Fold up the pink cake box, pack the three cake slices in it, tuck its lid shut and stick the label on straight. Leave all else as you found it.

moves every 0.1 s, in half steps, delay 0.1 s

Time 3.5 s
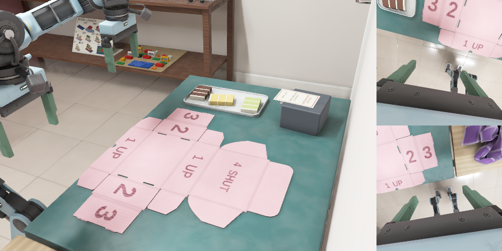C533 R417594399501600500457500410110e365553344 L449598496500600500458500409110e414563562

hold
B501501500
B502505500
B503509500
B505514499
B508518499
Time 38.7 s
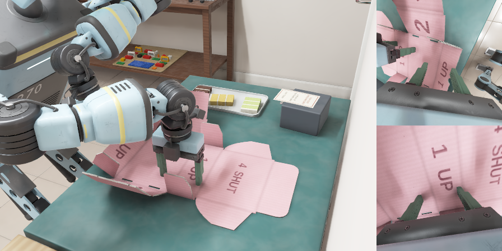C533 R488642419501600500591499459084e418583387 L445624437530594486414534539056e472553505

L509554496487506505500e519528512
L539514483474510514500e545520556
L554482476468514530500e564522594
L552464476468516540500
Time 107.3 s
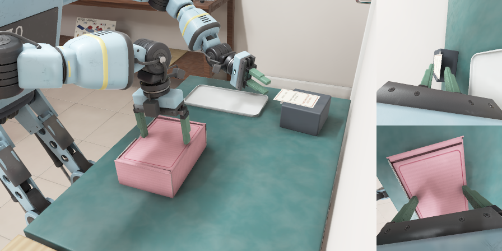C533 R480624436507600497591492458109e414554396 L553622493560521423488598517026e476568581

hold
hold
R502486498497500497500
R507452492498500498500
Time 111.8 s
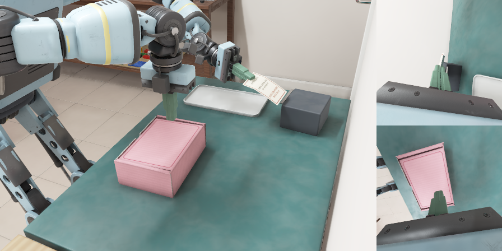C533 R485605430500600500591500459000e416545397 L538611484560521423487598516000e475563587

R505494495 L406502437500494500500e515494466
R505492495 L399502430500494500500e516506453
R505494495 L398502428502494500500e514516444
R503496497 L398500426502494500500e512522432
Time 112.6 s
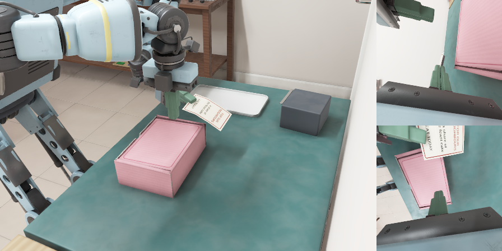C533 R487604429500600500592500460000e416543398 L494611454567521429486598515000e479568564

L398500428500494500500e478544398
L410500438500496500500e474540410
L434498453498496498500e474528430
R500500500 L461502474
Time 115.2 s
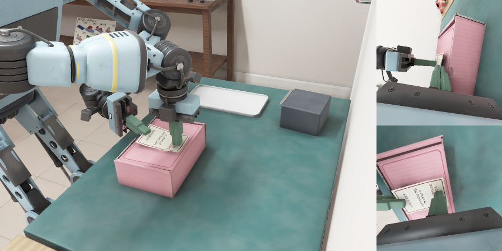C533 R487624430500600500592500460000e417555402 L467622440572520434485598513000e469586537

L500488500
L498488502
L490492508
L475490524
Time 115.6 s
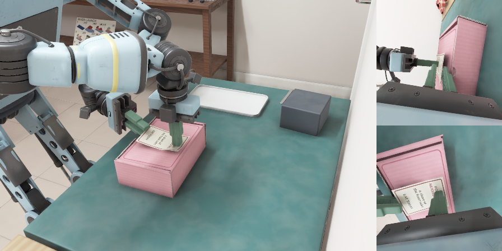C533 R487624430500600500592500460000e417555402 L467621440572521434485598514015e469585537

R500512500 L458486540e501504516
R500496500 L451482548e501504516
R495480503 L455478545500500500500e499504515
R467478516 L471484527
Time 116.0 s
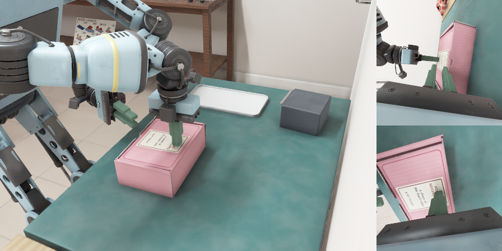C533 R487623431500600500592500460000e417555402 L458617449572521434484598514015e469586540

R442492525e476486458 L490494508500500500500
R454518516
R485530505
R498524502
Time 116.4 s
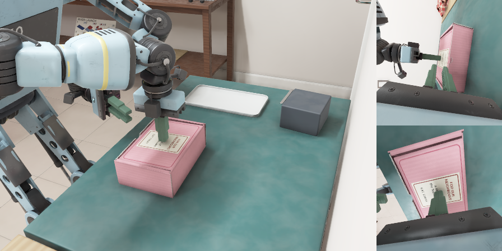C533 R478624434500600500592500460000e414553395 L455615451572521434485598514015e469587541

R500508500
R500494500
R495478503
R467476516
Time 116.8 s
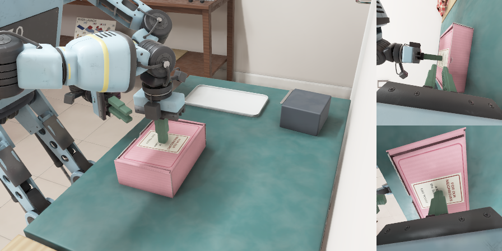C533 R478623434500600500592500460000e414554396 L455616451572521434484598514015e469587541

R442492525
R455518518
R485534505
R500526502e503506505
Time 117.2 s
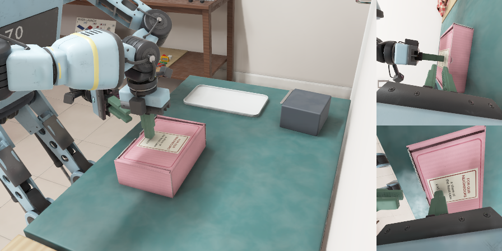C533 R470623438501600500592499460000e411553391 L455615451572521433485598514015e469587541

R500504502
R500486500
R500466500
R502468500
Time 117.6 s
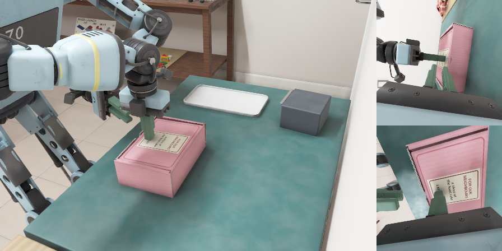C533 R470624438500600500592500460000e411553391 L455616451572521434484598514015e469587541

hold
hold
hold
R495478489500500500540 L500492500500500500540
R490454475500500500540 L500482500502500502540
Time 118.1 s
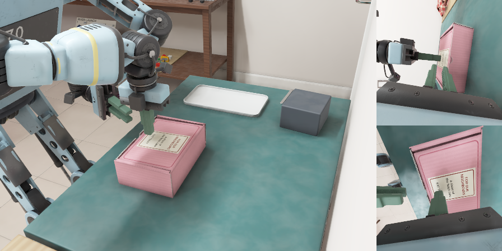C533 R470620438500600500592500460000e411551391 L455615451572521434484598514015e469587541

R483436451500500500540 L500468500502500502540
R474430428500500500540 L500458500502502502540
R466432411500500500540e442458441 L500452500502502502535
R463444408500500502540e439464446 L500454500500500502500
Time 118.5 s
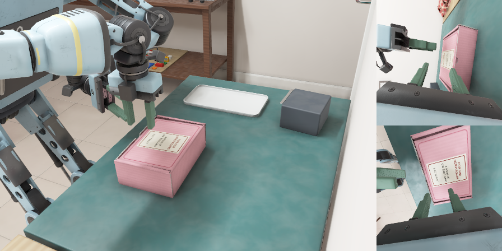C533 R466607428501600500592499460051e404545382 L455609451571523433484597516060e471584541

R471458423500500502540e450476460 L500464500500500502500
R480472445500500500531 L500476500
R490486472 L500490500
L500496500
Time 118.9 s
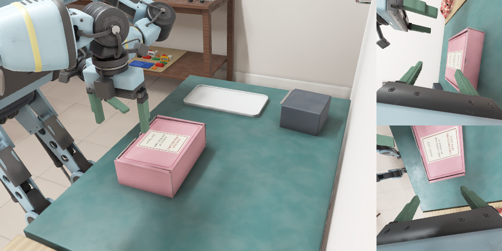C533 R459597411500600500592500460108e393539373 L455601451570524433483597517080e473581541

hold
hold
hold
hold
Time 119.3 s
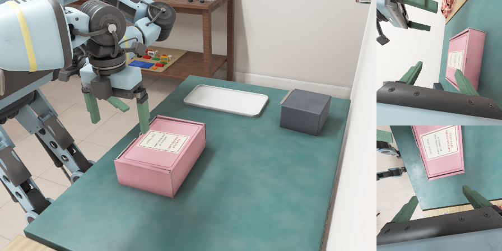C533 R459596410500600500592500460110e392539372 L455600451570524433483597517080e473581541

hold
R500500500
hold
hold
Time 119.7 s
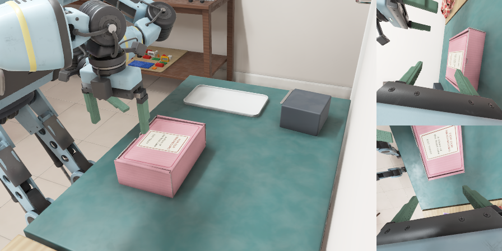C533 R459597410500600500592500460110e392539372 L455601451570524433483597517080e473581541

hold
hold
hold
hold
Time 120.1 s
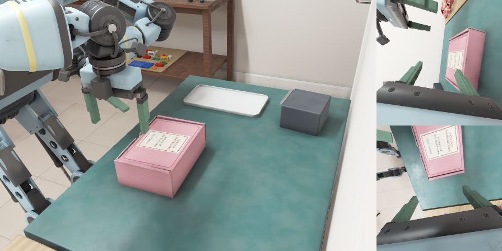C533 R459597410500600500592500460110e392539372 L455601451570524433483597517080e473581541

done
